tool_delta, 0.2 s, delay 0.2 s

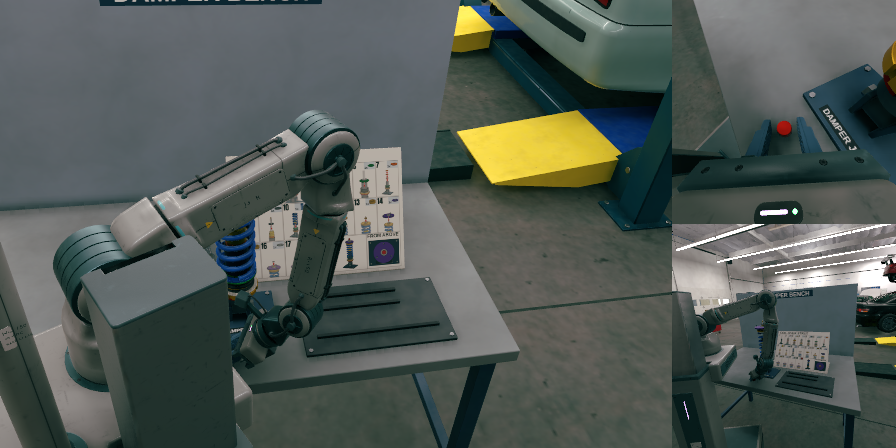R -168 1035 868, -69 71 13, 19 0 98, 36. Base. Camera 1053, 4 62 79, 100 -6 0

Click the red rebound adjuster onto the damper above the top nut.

R501500499500500500478 B500500500
